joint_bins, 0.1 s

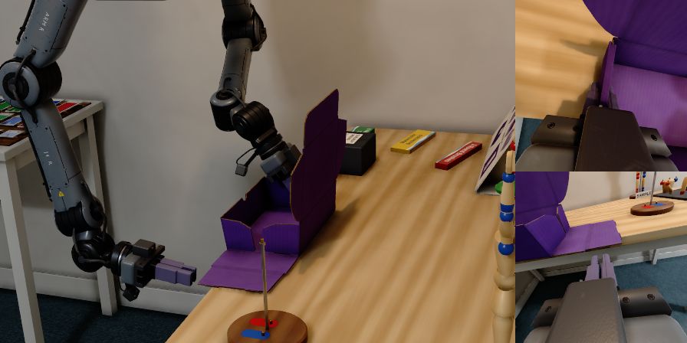R joints -40 1 -2 59 5 63 4, 144 -246 -10, 99 0 -14, 0 -100 0, 7. L joints -2 28 -78 98 51 -50 32, 279 92 30, 57 -2 -82, -3 -100 0, 13. Torso joints 689. Base. Camera 809 -1533 730, -34 87 -35, 94 35 -5

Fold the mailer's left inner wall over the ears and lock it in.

128 128 128 128 128 128 128 12 128 128 128 128 128 128 128 29 128 128 128 128
